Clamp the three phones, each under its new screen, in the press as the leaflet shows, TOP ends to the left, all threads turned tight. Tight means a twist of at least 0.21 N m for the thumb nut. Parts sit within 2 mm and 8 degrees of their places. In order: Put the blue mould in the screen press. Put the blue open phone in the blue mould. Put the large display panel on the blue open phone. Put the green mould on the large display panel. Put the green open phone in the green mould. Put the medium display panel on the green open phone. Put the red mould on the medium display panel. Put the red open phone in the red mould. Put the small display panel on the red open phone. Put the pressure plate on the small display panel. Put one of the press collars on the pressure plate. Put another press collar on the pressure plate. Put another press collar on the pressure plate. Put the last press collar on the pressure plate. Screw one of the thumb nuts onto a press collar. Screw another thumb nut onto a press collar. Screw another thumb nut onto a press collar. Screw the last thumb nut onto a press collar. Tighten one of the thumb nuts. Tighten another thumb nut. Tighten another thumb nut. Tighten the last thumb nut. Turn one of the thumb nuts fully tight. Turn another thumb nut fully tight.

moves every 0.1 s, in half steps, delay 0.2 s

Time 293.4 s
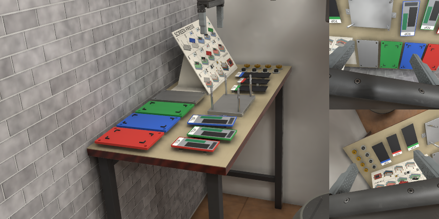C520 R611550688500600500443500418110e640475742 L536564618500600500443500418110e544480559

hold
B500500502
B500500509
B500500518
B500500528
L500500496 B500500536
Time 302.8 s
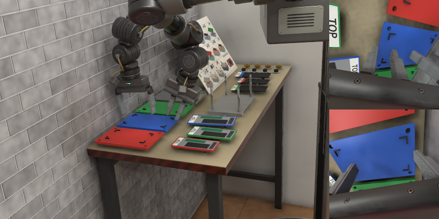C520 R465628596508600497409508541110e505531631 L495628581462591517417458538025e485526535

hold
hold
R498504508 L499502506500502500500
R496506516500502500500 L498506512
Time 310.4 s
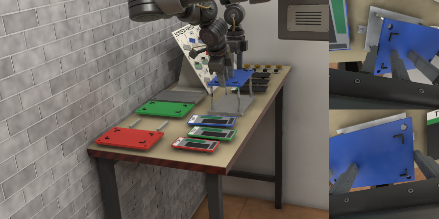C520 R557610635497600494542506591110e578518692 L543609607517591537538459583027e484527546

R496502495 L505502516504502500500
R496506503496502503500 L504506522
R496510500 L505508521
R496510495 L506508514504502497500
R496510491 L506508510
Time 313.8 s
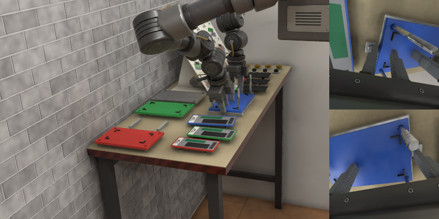C520 R558634638496600493542508590110e582538693 L543634607518591538539458582025e488548540

R534468577501500498493 L494472490497498501509
R541482598502498496500 L490470481494498503500
R543494606504498497500 L484474476488498505519
R544500605 L479482471485496508500e492456520
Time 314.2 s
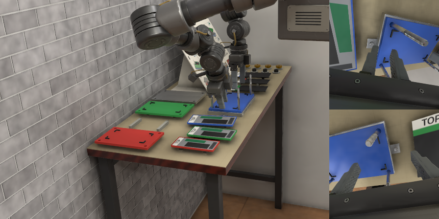C520 R563625650497600493542508590100e588530701 L541628605518591537538459583029e486544539

R544500605503498499494 L478490468485496508511e498460526
R543500604504498497500 L478496468483496507500
R543500606 L479502471482496509510
R543500606504498497500 L478504473482496509500
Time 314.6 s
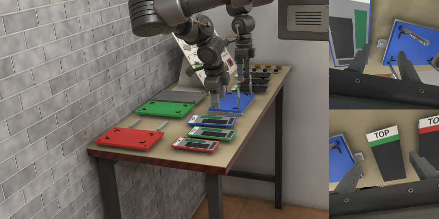C520 R572625672498600495541505591094e606526715 L537625599512595528538469587055e485536542

R544502605503498499492e575480528 L481506472482496509510
R541504598504498500500e568482522 L480508474483496507500
R537508592 L483512473483496507510
R533514583503500499500 L484514476483496507500
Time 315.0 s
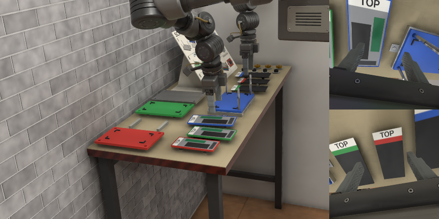C520 R581626694499600497540503592086e623523722 L533626593506599516537483591075e485532547

R532522576504500497500 L484516478483496507505
R526520566 L486514484486496506500
R521518554 L491514486488498505500
R514510530
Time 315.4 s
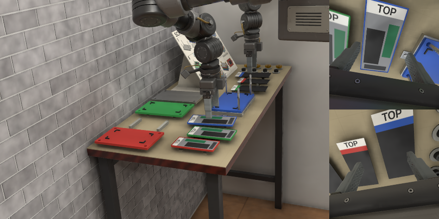C520 R588629711500600499540501592086e634523725 L529629589501600504535496594090e486531552

L499502497
R500500500
hold
hold
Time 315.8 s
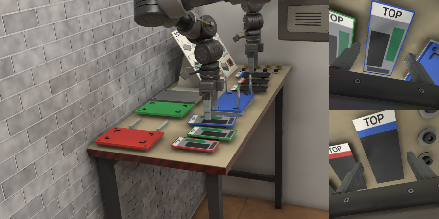C520 R591631717500600499540501592086e638524726 L529630587499600500534500594090e487531554

R497514501500498500500 L500514500498498499500
R496526500 L501528498
R496530500 L502532496
R497522501 L501524498
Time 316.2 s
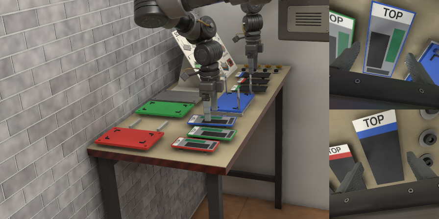C520 R590633717500600499539500592086e638524726 L528632587500600500533500594090e487532554

R500514500 L500514500
R500504500502500501500
hold
hold
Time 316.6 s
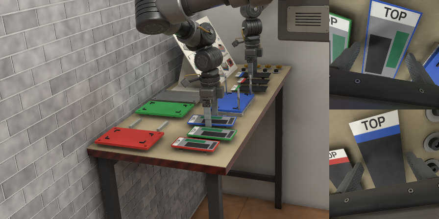C520 R590637717500600500539500592086e636528725 L529636587500600500533500594090e488536554

hold
R501500498500500500484 L500500500500500500483
hold
hold
hold
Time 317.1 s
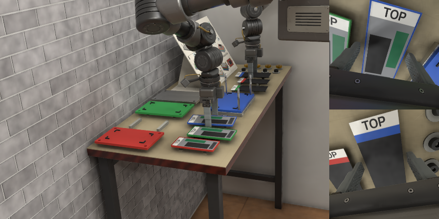C520 R590637717500600500539500592078e636528725 L529636587500600500533500594089e488536554

hold
hold
L501500498500500500496
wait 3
R500482500 L500476500500498500500
R500464500500496500500 L500450500500494500500
R500442500500486500500 L500422500500480500500e490436502
